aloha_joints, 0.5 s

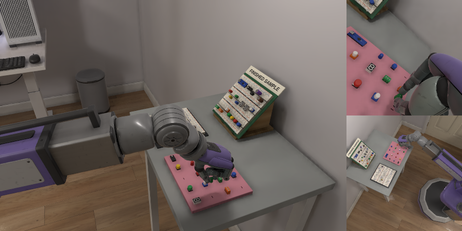R joints -4 99 93 9 -62 -15, 720 89 868, 1 0 -100, 96 30 1, 0, tips 16 38 122, 16 60 122, 7 33 79, -8 29 71, -17 31 63. Torso joints 480. Camera 597 -387 1379, 5 83 -56, 100 -7 -1
[-0.071, 1.725, 0.093, 0.157, -1.087, -0.256, 0.00, 0.016, 0.038, 0.122, 0.016, 0.060, 0.122, 0.007, 0.033, 0.079, -0.008, 0.029, 0.071, -0.017, 0.031, 0.063, 0.480]

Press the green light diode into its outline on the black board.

[-0.230, 1.727, 0.081, 0.062, -1.041, -0.077, 0.00, 0.016, 0.042, 0.120, 0.016, 0.058, 0.122, 0.007, 0.033, 0.079, -0.008, 0.029, 0.070, -0.016, 0.031, 0.064, 0.480]
